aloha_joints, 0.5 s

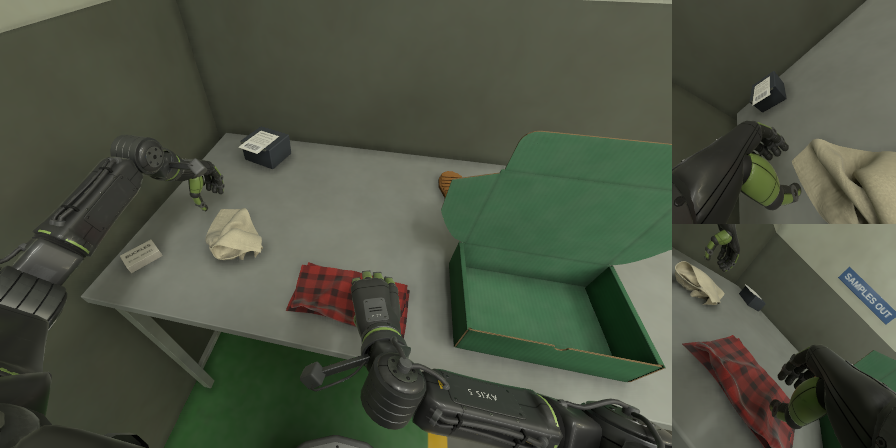R joints 35 22 -84 125 -25 -87 66, 391 24 71, 48 4 -88, 83 29 47, 30, tips 15 25 124, 21 69 125, 4 70 126, -13 70 122, -27 72 109. L joints 42 52 -27 73 58 -63 -1, 587 444 91, 1 -2 -100, -100 5 -1, 50, tips 15 -14 124, 21 -79 125, 4 -79 125, -13 -80 121, -28 -82 109. Torso joints 427. Base. Head 12 47. Camera 102 19 596, 67 14 -73, 21 -98 0
[0.725, 0.901, -0.464, 1.280, 1.013, -1.095, -0.011, 0.52, 0.015, -0.014, 0.124, 0.021, -0.079, 0.125, 0.004, -0.079, 0.125, -0.013, -0.080, 0.121, -0.028, -0.082, 0.109, 0.614, 0.379, -1.457, 2.177, -0.440, -1.516, 1.159, 0.31, 0.015, 0.025, 0.124, 0.021, 0.069, 0.125, 0.004, 0.070, 0.126, -0.013, 0.070, 0.122, -0.027, 0.072, 0.109, 0.427, 0.000, 0.000, 0.000, 0.209, 0.816]

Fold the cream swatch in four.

[0.740, 0.892, -0.471, 1.261, 0.990, -1.096, -0.007, 0.52, 0.015, -0.014, 0.124, 0.021, -0.079, 0.125, 0.004, -0.079, 0.125, -0.012, -0.080, 0.121, -0.028, -0.082, 0.109, 0.614, 0.379, -1.457, 2.177, -0.439, -1.516, 1.159, 0.31, 0.015, 0.024, 0.124, 0.021, 0.069, 0.125, 0.004, 0.070, 0.126, -0.013, 0.070, 0.122, -0.027, 0.072, 0.109, 0.427, 0.000, 0.000, 0.000, 0.208, 0.816]
